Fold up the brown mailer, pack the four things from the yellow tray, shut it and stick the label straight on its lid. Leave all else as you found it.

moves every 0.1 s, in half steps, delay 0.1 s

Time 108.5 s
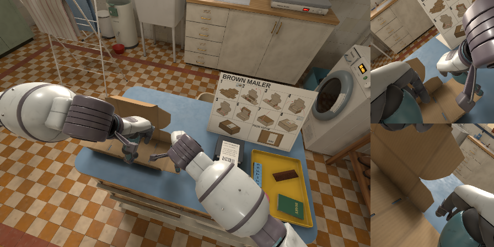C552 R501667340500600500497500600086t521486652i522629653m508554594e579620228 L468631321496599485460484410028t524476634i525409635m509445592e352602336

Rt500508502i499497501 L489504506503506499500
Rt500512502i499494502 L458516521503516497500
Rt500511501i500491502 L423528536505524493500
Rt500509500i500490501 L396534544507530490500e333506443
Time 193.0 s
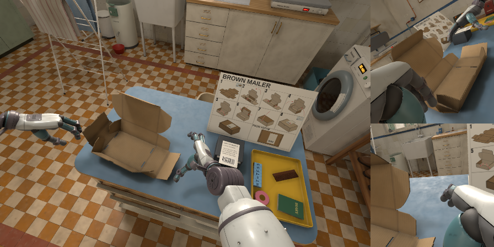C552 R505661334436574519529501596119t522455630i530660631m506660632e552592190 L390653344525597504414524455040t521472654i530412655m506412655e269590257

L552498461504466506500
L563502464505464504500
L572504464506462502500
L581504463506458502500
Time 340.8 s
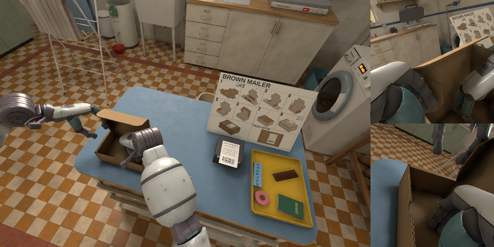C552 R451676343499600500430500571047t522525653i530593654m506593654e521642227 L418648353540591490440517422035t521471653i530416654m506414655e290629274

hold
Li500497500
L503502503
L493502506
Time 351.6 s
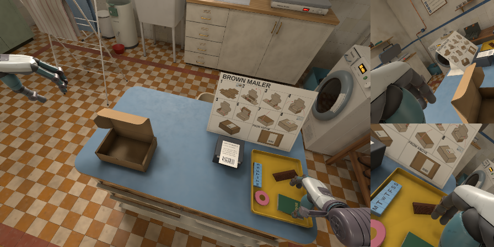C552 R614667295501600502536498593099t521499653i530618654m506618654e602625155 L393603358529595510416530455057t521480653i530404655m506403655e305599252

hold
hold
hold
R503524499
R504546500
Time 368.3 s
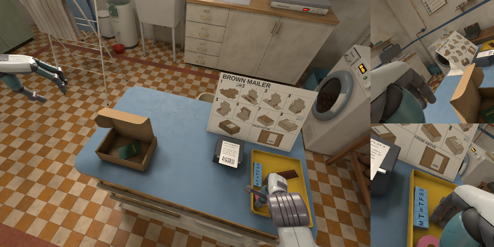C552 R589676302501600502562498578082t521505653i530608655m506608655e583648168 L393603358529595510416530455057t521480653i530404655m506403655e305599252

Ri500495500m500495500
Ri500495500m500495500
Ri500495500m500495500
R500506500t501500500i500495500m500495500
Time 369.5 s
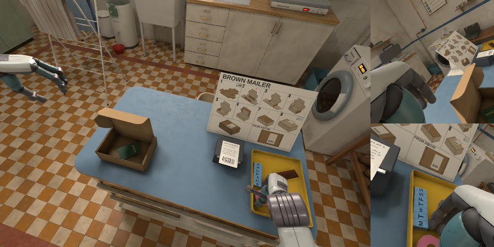C552 R589676302501600502562498578064t521505653i530590655m506589655e583648168 L393603358529595510416530455057t521480653i530404655m506403655e305599252

Ri500494500m500495500
Ri500493500m500495500
Ri500493500m500494500
Ri500492499m500494500
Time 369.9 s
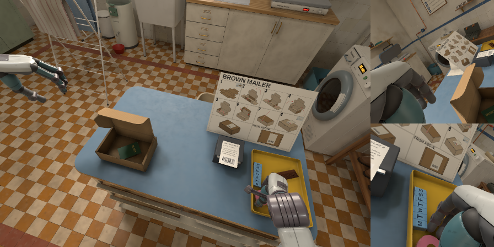C552 R589676303501600502562497578058t521505653i530584655m506582655e583648168 L393603358529595510416530455057t521480653i530404655m506403655e305599252

Ri500492499m500494500
Ri500492499m500499499
Ri500494500
Ri500494500
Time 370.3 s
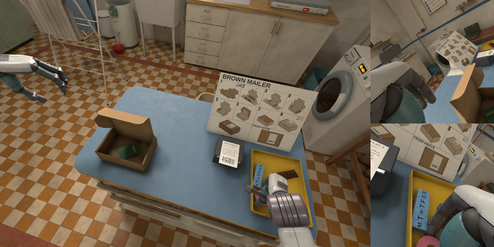C552 R589676303501600502563497578052t522505653i530577655m506577655e583648168 L393603358529595510416530455057t521480653i530404655m506403655e305599252

R500500500500500500500t500508500i500497499m500498500
R500502500t500512500i500495498m500497500
Rt500513500i500494497m500496499
hold
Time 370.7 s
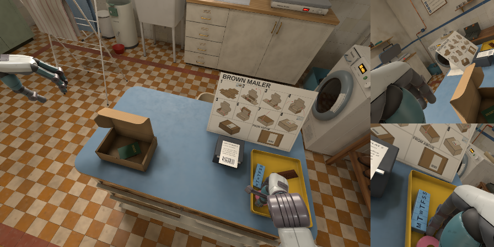C552 R589676303502600503563497578050t521506653i530576655m506577654e583648168 L393603358529595510416530455057t521480653i530404655m506403655e305599252

R500500500
hold
hold
hold
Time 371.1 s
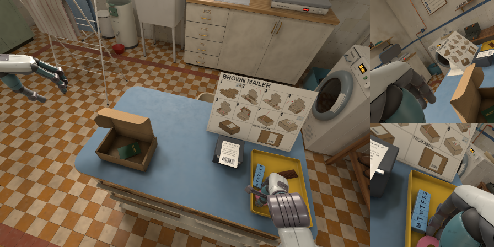C552 R589676303502600503563497578049t521507653i530575654m506577654e583648168 L393603358529595510416530455057t521480653i530404655m506403655e305599252

Rt501508500i500496499m500497499
R498504499t500503500i500499500m500499500
R496506498t500499500i500501500m500501500
R496506498497500501500
Rt500499500i500501500m500501500
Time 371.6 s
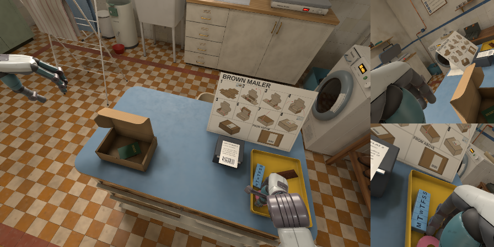C552 R589676302502600503563497578050t522506653i530576655m506578655e583648168 L393603358529595510416530455057t521480653i530404655m506403655e305599252

Rt500499500i500501500m500501500
Rt500497500i500503500m500503500
Rt500495500i500510500m500509500
R500504500t500495500i500517500m500515500
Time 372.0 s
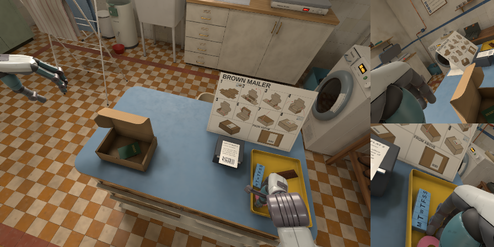C552 R589676302501600502563498578055t521503653i530577654m506581655e583648168 L393603358529595510416530455057t521480653i530404655m506403655e305599252

Rt500499500i500522500m500514500
Rt500502500i499524499m500512500
Rt500504500i499520498m501512500
Rt500506500i500504500m500507500
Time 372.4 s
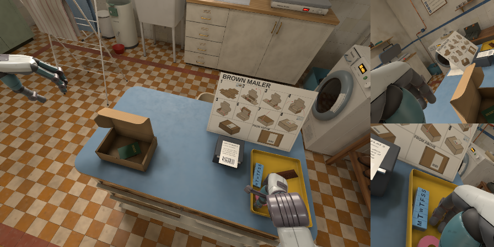C552 R589676302501600502563498578077t521501653i530600654m506595654e583648168 L393603358529595510416530455057t521480653i530404655m506403655e305599252

Rt500508500i500494501m500502500
Rt500509500
Rt500508500
Rt500507500i500498500
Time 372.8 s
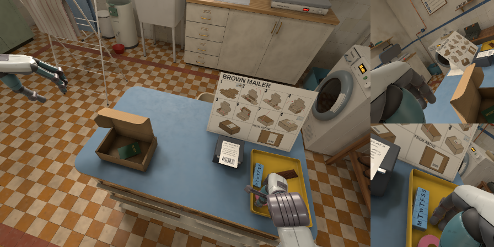C552 R589676302501600501563498578074t521507653i529602654m506601654e583648168 L393603358529595510416530455057t521480653i530404655m506403655e305599252

Rt500507500
Rt500504500i500498500m500499500
Rt500507500i500496500m500498500
Rt500510500i500494500m500497500
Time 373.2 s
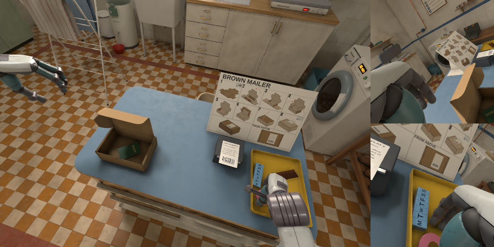C552 R589676302501600501563499578069t521511653i529600654m506601654e583648168 L393603358529595510416530455057t521480653i530404655m506403655e305599252

Rt500511500
Rt500501500i500504500m500501500
Rm500502500
hold
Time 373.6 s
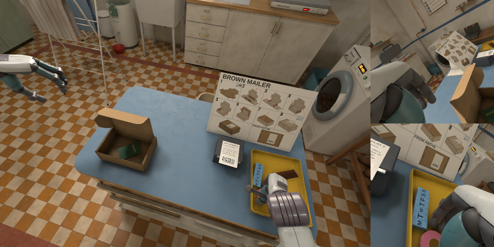C552 R589676302501600501563499578061t521518653i529598654m506599654e583648168 L393603358529595510416530455057t521480653i530404655m506403655e305599252

Rt500501500i500497500m500498500
Rt500505500i500495500m500495500
hold
Ri500495500m500495500
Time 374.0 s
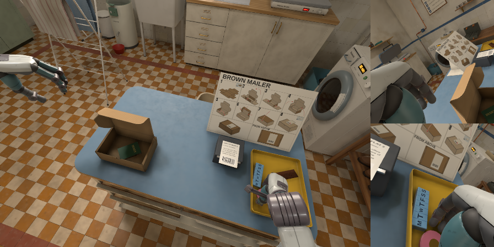C552 R589676302501600501563499578058t521518653i529597654m506597654e583648168 L393603358529595510416530455057t521480653i530404655m506403655e305599252

Rt500504500i500495500m500495500
Rm500495500
Rt500504500i500496500m500499500
Rt500500501i500496500m500501500
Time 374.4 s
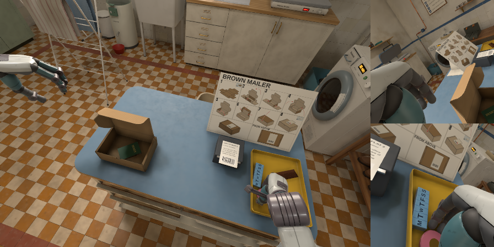C552 R589676302501600501563499578052t521519653i529591654m506592655e583648168 L393603358529595510416530455057t521480653i530404655m506403655e305599252

Ri500496500
Ri501496500
Rt500502500i501500500m500499500
Rt500507499i500499500m500498500
Rt501511498i500496499m500497499
Rt501512498i499494499m500497499
hold
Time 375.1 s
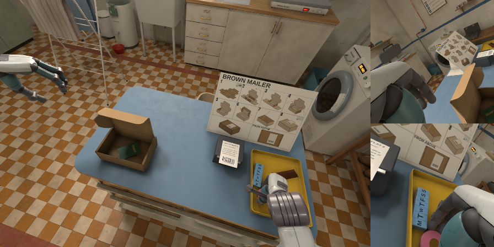C552 R589676302501600501563498578048t521521653i530588654m506592654e583648168 L393603358529595510416530455057t521480653i530404655m506403655e305599252

Rt500507500i500496500
Rt500506500
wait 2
R500500500
R500494500
R500486500
R500478500t501507499i499496499m500496500
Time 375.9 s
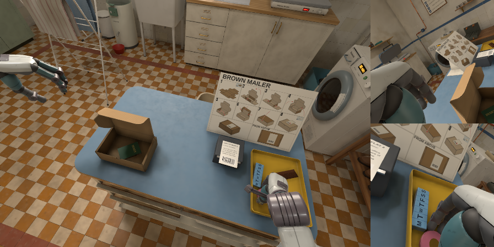C552 R589675302501600501563498578047t521522653i530587655m506591654e583648168 L393603358529595510416530455057t521480653i530404655m506403655e305599252

R500470500t500506499i500497499
R500460500t500505499i500497499m500497500
R497444501501498498500t499498501i500501501m500500501
R497454503t499500501i500498501m500497501
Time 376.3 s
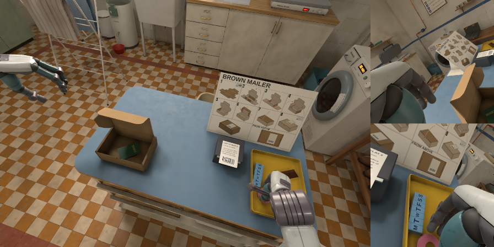C552 R589670302501600502563498578035t522530652i530582654m506588654e584647170 L393603358529595510416530455057t521480653i530404655m506403655e305599252

Rt500502501m500496501
Rt500505500i500495500m500494500
Rt500505500i500495500m500494499
Rt500505500i500495500m500494499
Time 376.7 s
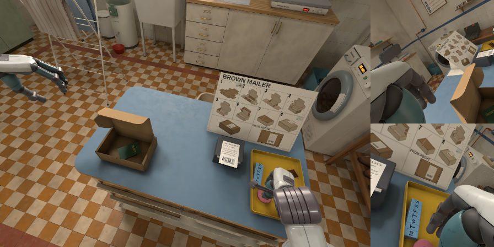C552 R588663302502600502562497578029t522532653i530580655m506583655e585645171 L393603358529595510416530455057t521480653i530404655m506403655e305599252

Rt500504500i500495500m500495500
Rt500504500i500495500m500495500
Rt500505500i500495500m500495500
Rt500505500i500494500m500495500
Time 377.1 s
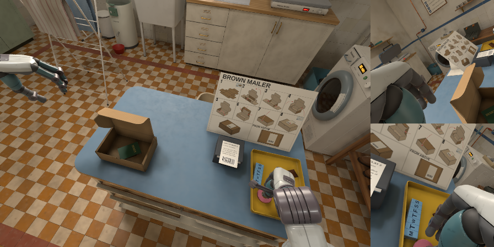C552 R588663303502600502562497578017t522537653i530573655m506576655e585645171 L393603358529595510416530455057t521480653i530404655m506403655e305599252

Rt500505500i500494500m500495500
Rt500505500i500494500m500495500
Rt500505500m500495500
Rt499500500i500507500m500503500
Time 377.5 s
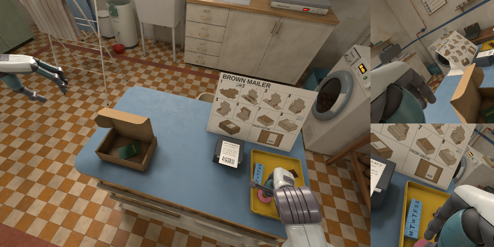C552 R588663303502600502562497578006t522542653i530567655m506571655e585645171 L393603358529595510416530455057t521480653i530404655m506403655e305599252

R502502501500506500500t499495500i500511500m500508500
R504504500500512500500t500491500i500514500m500512500 L502500501
R506506501500514500500t500489500i500512500m500511500
R508506501500514500500t500489500i500512500m500511500
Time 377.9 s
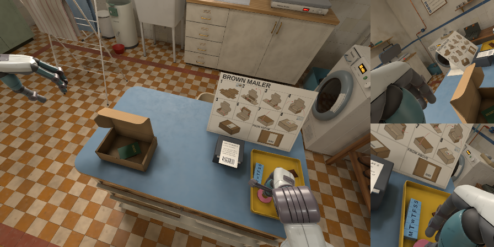C552 R589664303502600502565497576015t521540653i530575655m506576654e584646172 L393603358528595510416530455057t521480653i530404655m506403655e305599252

R506506502500514500500t500489500i500511500m500511500
R506506502500514500500t500489500i500511500m500511500
R504506500498514499500t500488500i500511500m500511500
R506506501499514497500t500488500i500511500m500511500
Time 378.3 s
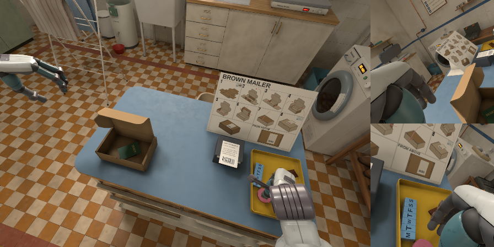C552 R590665303502600502572498569043t521527653i530590655m506590654e582647174 L394603358528595510416530455057t521480653i530404655m506403655e305599252

R506506501500514500500t500489500i500511500m500510500
R506506502500514500500t500489500i500510500m500510500
R506506501500514500500t500489500i500510500m500511500
R506506501500514500500t500489500i500510500m500511500
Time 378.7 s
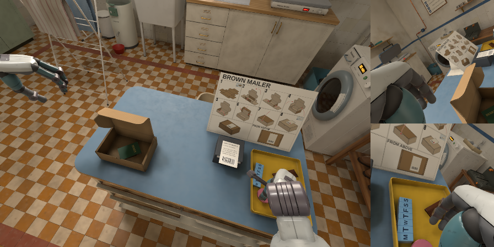C552 R591666303502600502579498561072t521512653i530604655m506604654e580649176 L394603358528595510416530455057t521480653i530404655m506403655e305599252

R506504501500514500500t500489500i500511500m500511500
R506504502498512499500m500507500
R506506502499512497500
R506506502501514498500
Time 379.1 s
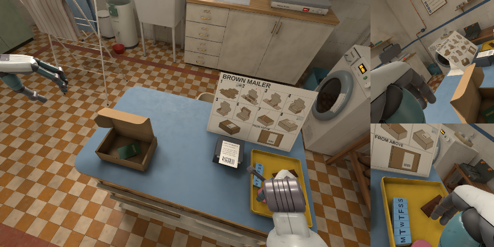C552 R593667303502600501585498553099t521499654i530618655m506617655e578650178 L394603358528595510416530455057t521480653i530404655m506403655e305599252

R506506501500514500500
R506504501500514500500
R506504501500514500500
R504506502500514500500
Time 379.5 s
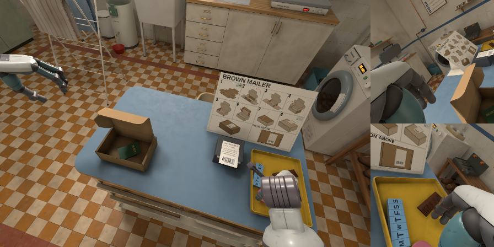C552 R594668303502600501589498546100t521498653i530618655m506618655e576651181 L393603358528595510416530455057t521480653i530404655m506403655e305599252

R506506502498514499500
R506510501498512499500
R504522502500508500500
R500532500e497506492 L501500498
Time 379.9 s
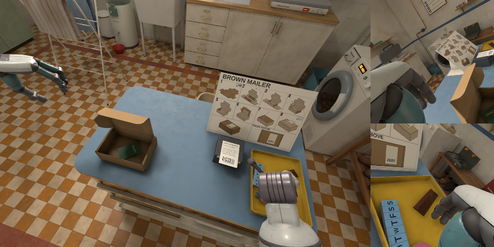C552 R595670304502600501593498536100t521498653i530618655m506618655e574652183 L393603359528595510416530455057t521480653i530404655m506403655e305599252

R498534499
R501528498
hold
R500506500
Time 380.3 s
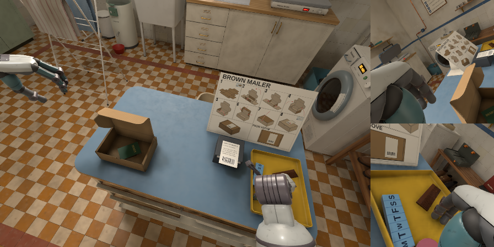C552 R595676304502600501594498534101t521497653i530618655m506618655e573653182 L394603358528595510416530455057t521480653i530404655m506403655e305599252

Rt500503500m500499500
Rt501507501i500497500m500497500
Rt501510501i500495500m500496500
R497504501502500496500
R499502502502500494500t500507501m500499500
